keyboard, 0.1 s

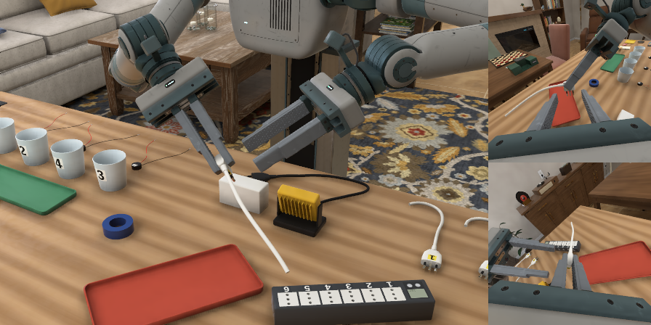R -42 409 753, 52 61 -60, -84 50 -21, 12. L 15 398 766, -84 50 -22, -25 0 97, 60. Camera 605, -1 48 88, 100 1 0

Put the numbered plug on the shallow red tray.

R> x12 L> a8 f4 s2
